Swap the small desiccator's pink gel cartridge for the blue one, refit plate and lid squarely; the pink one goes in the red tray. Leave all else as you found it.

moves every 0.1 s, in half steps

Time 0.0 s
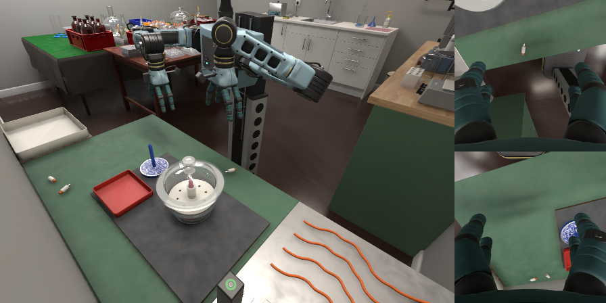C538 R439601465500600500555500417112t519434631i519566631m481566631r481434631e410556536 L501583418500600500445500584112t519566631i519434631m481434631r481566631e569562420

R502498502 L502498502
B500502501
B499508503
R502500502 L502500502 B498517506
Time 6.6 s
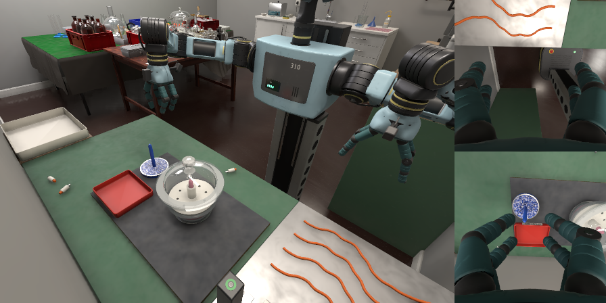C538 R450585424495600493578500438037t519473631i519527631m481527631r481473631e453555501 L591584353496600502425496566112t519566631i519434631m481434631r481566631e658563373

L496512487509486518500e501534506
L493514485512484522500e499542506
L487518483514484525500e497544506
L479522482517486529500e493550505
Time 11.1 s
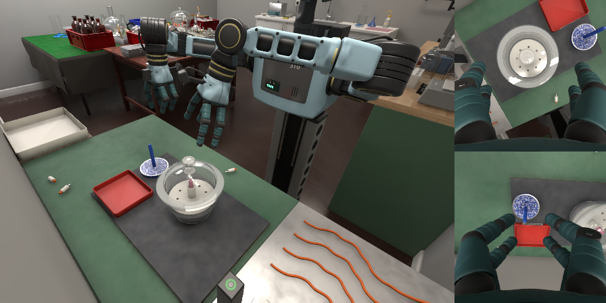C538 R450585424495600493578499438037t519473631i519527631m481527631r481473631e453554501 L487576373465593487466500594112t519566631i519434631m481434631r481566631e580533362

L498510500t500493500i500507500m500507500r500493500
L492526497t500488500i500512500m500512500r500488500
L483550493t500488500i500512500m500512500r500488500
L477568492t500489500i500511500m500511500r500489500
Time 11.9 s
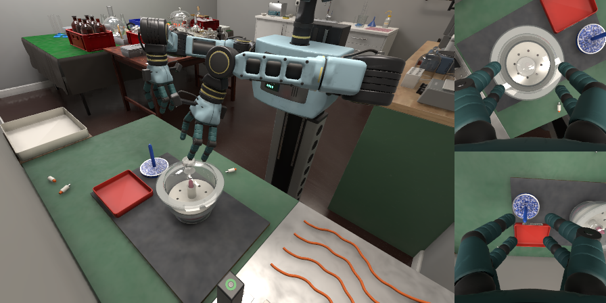C538 R450585424495600493578499438037t519473631i519527631m481527631r481473631e453554501 L482588372465593487466500594074t519544631i519454631m481454631r481546631e576539361

Lt500496500i500504500m500504500r500496500
Lt500497500i500504500m500504500r500496500
Lt500498500i500503500m500503500r500497500
Lt500492499i500512499m500512499r500488499
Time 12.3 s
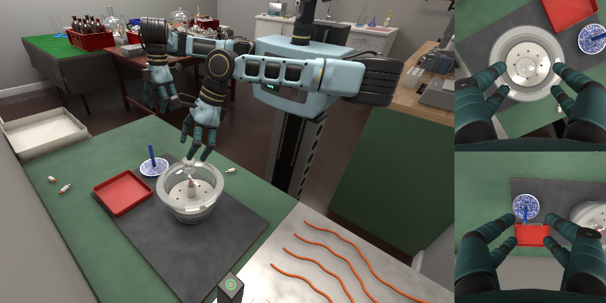C538 R450585424495600493578499438037t519473631i519527631m481527631r481473631e453554501 L481589372465593487466500594058t519536631i519462631m481462631r481538631e576539361

Lt500497499i500504499m500504499r500496499
Lt500501500i500500499m500500499r500500499
R504498501 Li500496500m500496500r500504500
hold
hold
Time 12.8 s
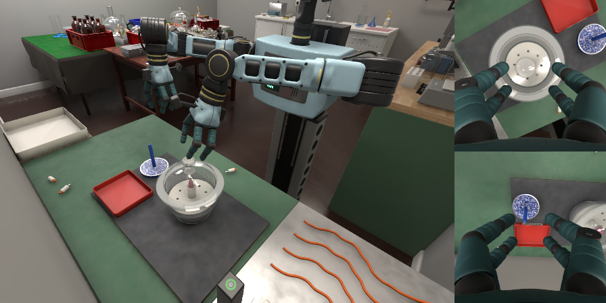C538 R450585424495600493578499438037t519473631i519527631m481527631r481473631e453554501 L481589372465593487466500594056t519536631i519464631m481464631r481536631e576539361

hold
L493500493t500495500i500505500m500505500r500495500
R504498501 L486500485t500496500
L479508480t500496500
L475520478t500496499i500505499m500505499r500495499
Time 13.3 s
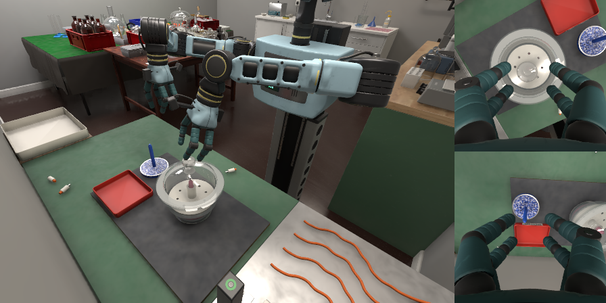C538 R450585424495600493578499438037t519473631i519527631m481527631r481473631e453554501 L479590370465593487466500594048t519532631i519468631m481468631r481532631e574540362

L475538481t500499500i500501500m500501500r500499500
L476554486t500494500i500505500m500505500r500495500
L481554491t500488500i500511500m500511500r500489500
L485546493t500488500i500511500m500511500r500488500
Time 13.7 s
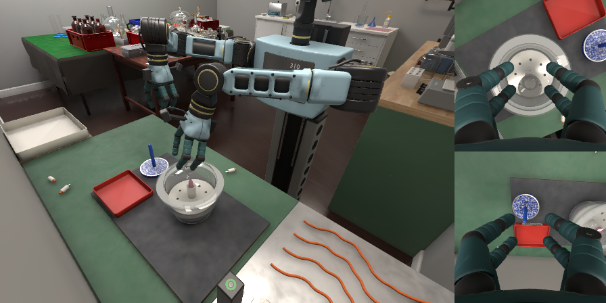C538 R450585424495600493578499438037t519473631i519527631m481527631r481473631e453554501 L475597367465593487466500594037t519526631i519473631m481473631r481527631e570544363

L492528497t500488500i500511500m500511500r500489500
Lt500495500i500511500m500498500r500502500
Lt500495500i500504500
Lt500496500i500504500m500495500
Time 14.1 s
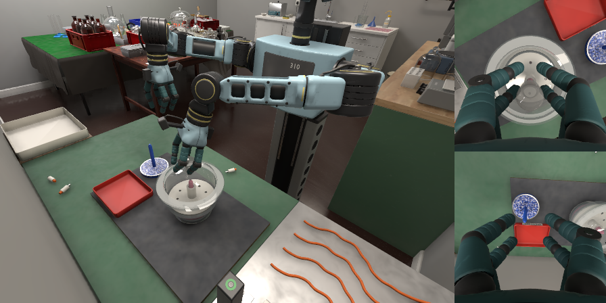C538 R450585424495600493578499438037t519473631i519527631m481527631r481473631e453554501 L474600367465593487466500594014t519515631i519485631m481477631r481523631e569546363

Lt500498499i500501499m500505499r500495499
Lt500497498i500506498m500512498r500488498
Lt500499500i500502500m500510500r500490500
Lt500498500i500502500m500501500r500499500
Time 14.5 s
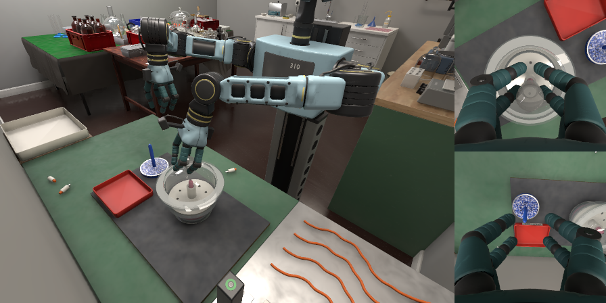C538 R450585424495600493578499438037t519473631i519527631m481527631r481473631e453554501 L474600367465593487466500594007t519512630i519488630m481481631r481518631e569546363

Lt500496499i500505498m500505498r500496498
Lt500492497i500511495m500510495r500490495
Lt500493497i500511495m500511495r500489495
Lt500494498i500509497m500512496r500488496
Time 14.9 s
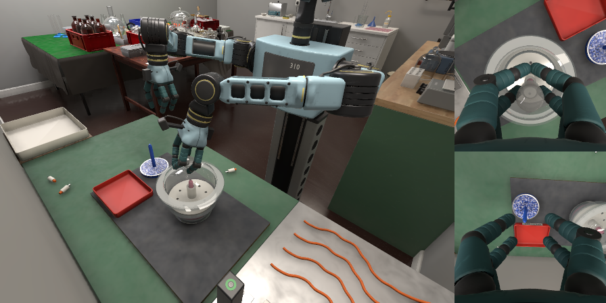C538 R450585424495600493578499438037t519473631i519527631m481527631r481473631e453554501 L474601367465593487466500594000t519507629i519494628m481483630r481517630e569546363

Lt500498499i500503499m500507498r500493498
Lt500502501i500497502m500501500r500499500
hold
Lt500501501i500498501r500499500
Lt500497499i500504498m500507498r500493498
Lt500493498i500509496m500512496r500488496
L504494501i500509496
L504484501t500498499i500504498m500507497r500493497
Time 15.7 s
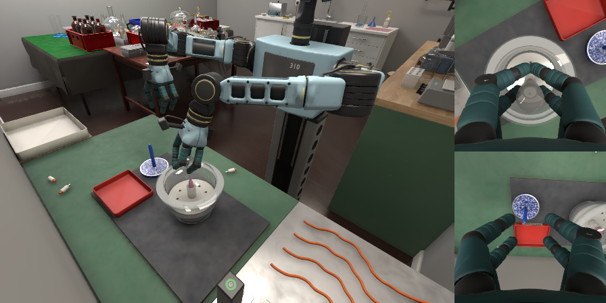C538 R450585424495600493578499438037t519473631i519527631m481527631r481473631e453554501 L474601367465593487466500594000t519506629i519494628m481483630r481517630e569546363

L504470501t500502501i500498501m500501500r500499500
R504498501 L506452501t500503501i500497501
L510438500
L527438498t500499499i500501499m500505498r500495498
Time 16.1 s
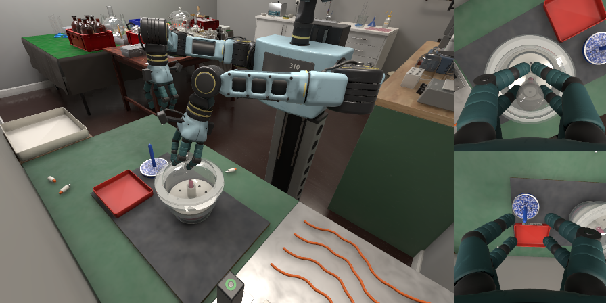C538 R450585424495600493578499438037t519473631i519527631m481527631r481473631e453554501 L474595366465593487466500594001t519508630i519492629m481481631r481519631e570544363

L550446492t500495498i500507497m500511496r500489496
L580462485t500493497i500510496m500513495r500487495e570476469
R505498497 L607478480m500513495
R509498485 L626488475t500501501i500499501m500503499r500497499
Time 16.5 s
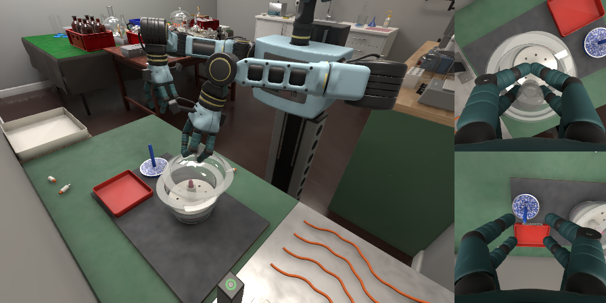C538 R450585424495600493578499438037t519473631i519527631m481527631r481473631e453554501 L483589364464592486466501594000t519506629i519494628m481482630r481518630e579540359

R514498468 L636494475t500502501i500497501m500502499r500498499
R523500439 L641498473
R532502410 L641498473t500499499i500501499m500505498r500495498
R540504385500500502500 L641498473t500496497i500507497m500511496r500489496
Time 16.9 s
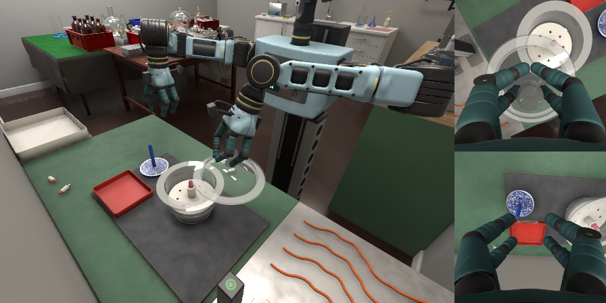C538 R452585418495600493578499438037t519473631i519527631m481527631r481473631e454553493 L502588361464592486466500594000t519508630i519492629m481481631r481520631e600541353

R545504370 L638498475t500494497i500509496m500513495r500487495
R548502362 L634498476
R548502362 L623496481t500501501i500499501m500503499r500497499e613522513
R547502366 L598496484t500502501i500498501m500502500r500498500
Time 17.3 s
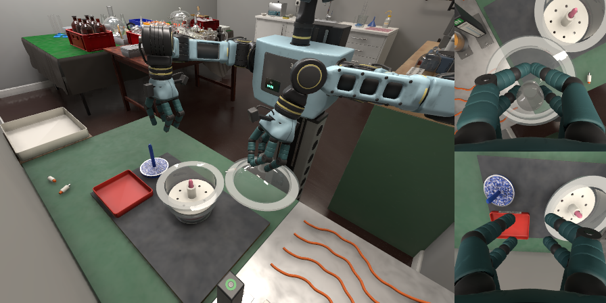C538 R459586395495600494578500438037t519473631i519527631m481527631r481473631e459552472 L525589356464592486466500594000t519506629i519494628m481482630r481518630e621545353

R542504375 L571498490i500498501
R533502400 L541498497t500499500i500501500m500505499r500495499
R524502429 Lt500495498i500507497m500511496r500489496
R513500460 Lt500494498i500509496m500514495r500486495
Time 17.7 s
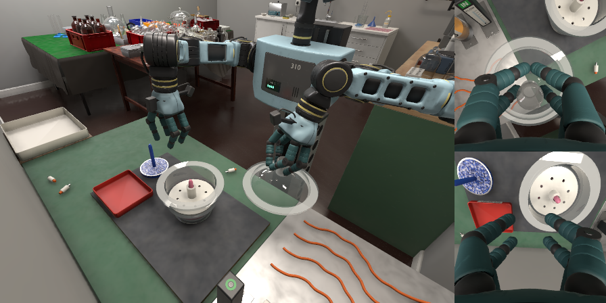C538 R465587377495600494578500438037t519473631i519527631m481527631r481473631e470550455 L534589354464592487466500594000t519507629i519493629m481480631r481520631e630547355

L501494504t500495498
Lt500501500i500499500m500504498r500496498
Lt500502501i500498501m500503499r500498499
Lm500503499r500497499
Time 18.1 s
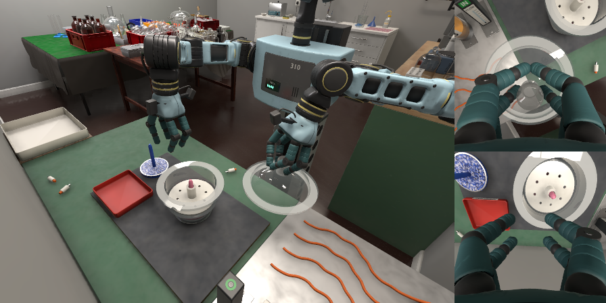C538 R466587375495600493578500438037t519473631i519527631m481527631r481473631e472550453 L534589354465593487466500594000t519507630i519493629m481480631r481520631e630547355

Lt500499499i500501499m500506498r500494498
Lt500495498i500507497m500511496r500488496
Lt500494497i500509495m500514495r500486495
Li500508496
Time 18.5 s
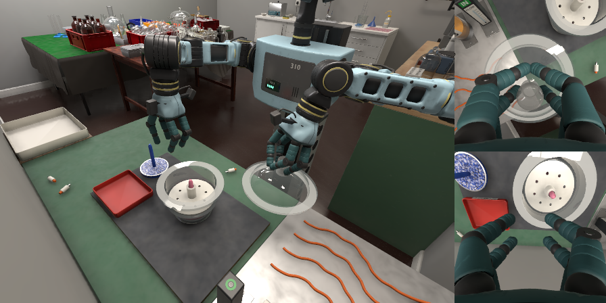C538 R466587374494600493578500438037t519473631i519527631m481527631r481473631e472550453 L534589354465593487466500594000t519506629i519494629m481481631r481519631e630547355

R499500508 Lt500501501i500499501m500504499r500496499
Lt500502501i500498501m500502499r500498499
Lt500502501i500497501m500503499
R499498506 Lt500500499i500500499m500505499r500495499
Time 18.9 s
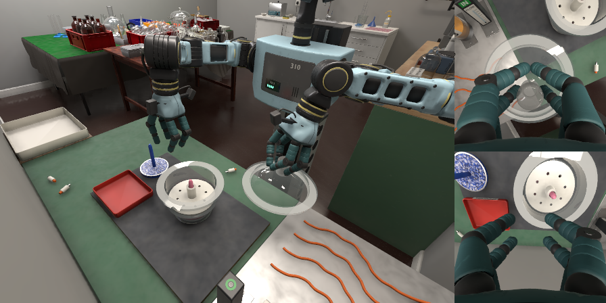C538 R465587375494600493578500438037t519473631i519527631m481527631r481473631e472550454 L534589354465593487466500594000t519508630i519492629m481480631r481520631e630547355

Lt500496498i500506497m500511497r500489497
Lt500494497i500510496m500514495r500486495
Lr500486495
R501502504 Lt500501500i500500501m500505498r500495498
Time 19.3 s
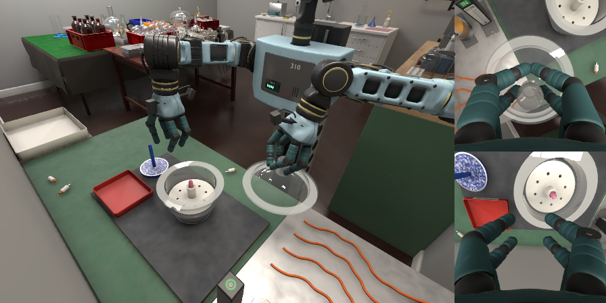C538 R465587375494600493578500438037t519473631i519527631m481527631r481473631e472550454 L534589354465593487466500594000t519506629i519494628m481481631r481519631e630547355

R506512499 Lt500502501i500497501m500503499r500497499
R514526492e508506491 Lm500503499
R526552480
R535574472 Lt500496499i500505498m500509497r500490497
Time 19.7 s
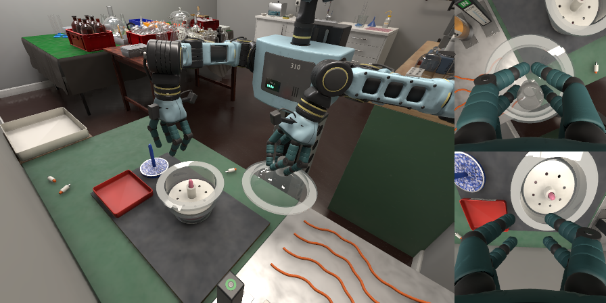C538 R467591373494600493578500438037t519473631i519527631m481527631r481473631e473551453 L534589354465593487466500594000t519508630i519492629m481480631r481520631e630547355

R543590465 Lt500493497i500510496m500514495r500486495
R545592465 Li500509496r500486495
R537576472 Lt500498499i500503498m500509497r500492497
R528556480 Lt500502501i500498501m500503499r500497499
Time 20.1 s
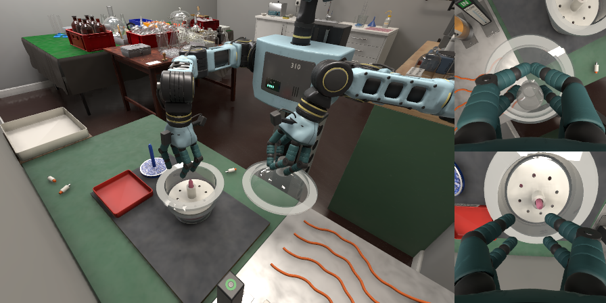C538 R473603368495600494578500438037t519473631i519527631m481527631r481473631e477557448 L534589354465593487466500594000t519506629i519494629m481481631r481519631e630547355

R516532491 Lt500503501i500497501
hold
Lt500499499i500502499m500507498r500493498
Lt500494498i500508497m500512496r500488496
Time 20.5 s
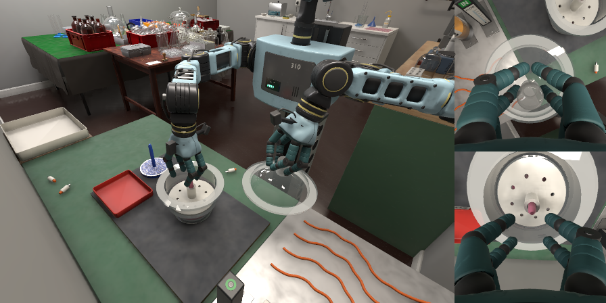C538 R475609366495600493578500438037t519473631i519527631m481527631r481473631e479560446 L534589354465593487466500594001t519509630i519492629m481480631r481520631e630547355

Lt500493497i500510496m500514495r500486495
Li500508496
R501500504 Lt500502501i500498501m500503499r500497499
R503508505 Li500497501
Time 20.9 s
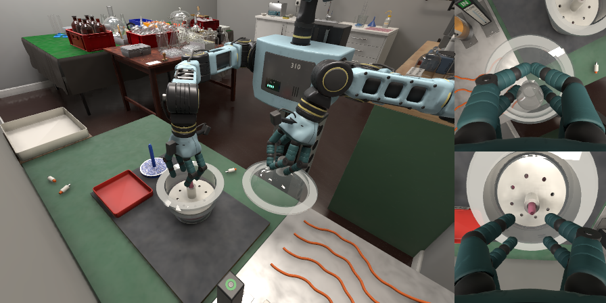C538 R476609366495600493578500438037t519473631i519527631m481527631r481473631e479560446 L534589354465593487466500594000t519506629i519494629m481481631r481519631e630547355

R506520503
R504536503 Lt500499499i500502499m500507498r500493498
R502550500 Lt500495498i500508497m500512496r500488496
R500560500 Lt500494497i500510496m500514495r500486495
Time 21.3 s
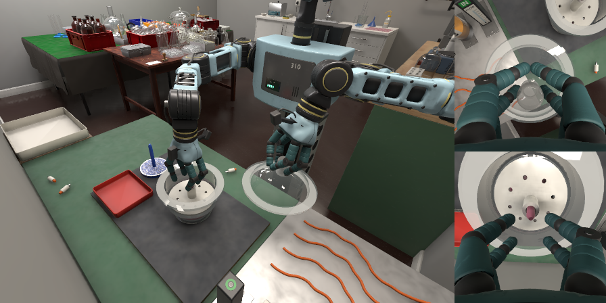C538 R476614365494600493578500438037t519473631i519527631m481527631r481473631e479562446 L534589354465593487466500594000t519507629i519493629m481480631r481520631e630547355

R500562500t500505500i500495500m500495500r500505500 Li500508496
R498552502 Lt500502501i500497501m500503499r500497499
R498540502t500505500i500495500m500495500r500505500
R500524502t500501500i500498500m500498500r500501500
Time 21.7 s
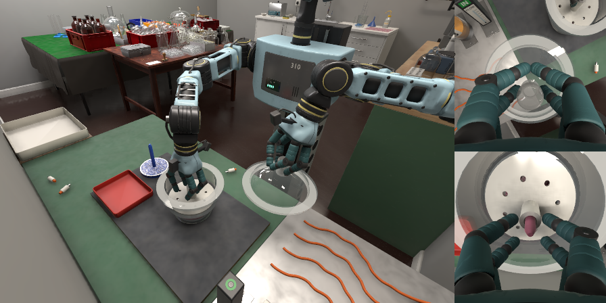C538 R476623365495600493578500438029t519478631i519523631m481523631r481477631e480566446 L534589354465593487466500594000t519508630i519492629m481480631r481520631e630547355

Rt500505498i500493498m500493498r500506498 Lt500499499i500502499m500507498r500493498
Rt500501500i500499500m500499500r500501500 Lt500495498i500508497m500512496r500488496
Rt500504499i500494498m500494498r500505499 Lt500494497i500510495m500514495r500486495
Rt500508498i500488496m500490497r500510497 Li500508496
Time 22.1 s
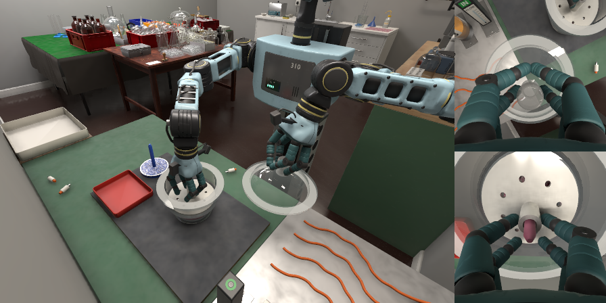C538 R476624365495600493578500438025t519479631i519520631m481519631r481480630e480567445 L534589354465593487466500594000t519506629i519494629m481481631r481519631e630547355

Rt500512496i500482493m500483494r500516494 Lt500502501i500497501m500503499r500497499
Ri500483494m500487495
Rt500512496i500482494m500490496r500510497
Rm500496498r500505499 Lt500499499i500502499m500507498r500493498
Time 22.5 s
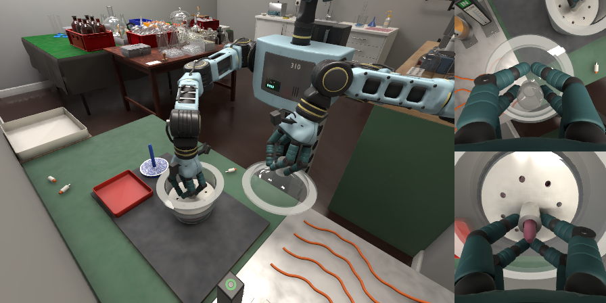C538 R476625365495600493578500438022t519481630i519519630m481506626r481493626e480567445 L534589354465593487466500594000t519508630i519492629m481480631r481520631e630547355

Rm500496499 Lt500495498i500508497m500512496r500488496
Lt500494497i500510496m500514495r500486495
Li500508496r500486495
Lt500502501i500497501m500503499r500497499
hold
R501494504
